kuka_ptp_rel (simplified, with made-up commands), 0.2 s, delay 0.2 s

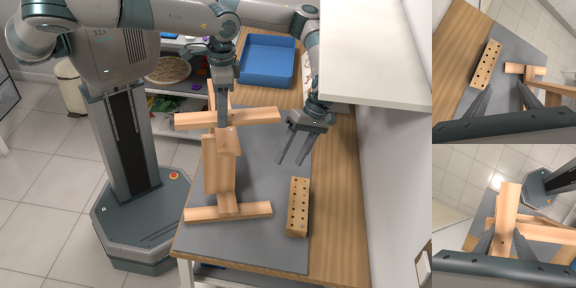R joints 126 -1 -112 92 124 -72 17, 527 109 1174, 5 -3 -100, -89 46 -6, 50. L joints 73 59 -78 96 -80 71 20, 616 304 964, 4 -43 -90, -23 -88 41, 70. Torso joints 769. Base. Camera 1152 -303 1818, -60 38 -71, 54 84 -1

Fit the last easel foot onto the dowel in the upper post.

R: PTP_REL {A1 -0.02, A2 -0.01, A3 -0.03, A4 0.10, A5 -0.06, A6 0.10, A7 0.09}
R: GRIP(39.6)
L: PTP_REL {A1 2.46, A2 -8.46, A3 -3.43, A4 -10.12, A5 -3.25, A6 2.45, A7 -8.24}
SET_torso({t1 0.8})
